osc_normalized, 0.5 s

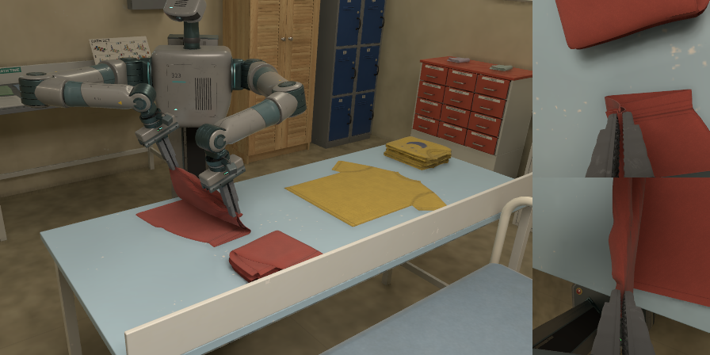R 469 -54 155, -21 30 -93, 53 -77 -36, 4. L 683 141 88, -17 25 -95, 54 -78 -30, 6. Base. Camera 2051 92 779, -92 10 -39, 9 100 3

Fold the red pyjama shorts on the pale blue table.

[0.189, -0.281, -0.344, 0.229, 0.156, -0.009, 0.99, 0.096, -0.149, -0.165, 0.139, 0.091, 0.001, 0.88, 0.000, 0.000, 0.000]
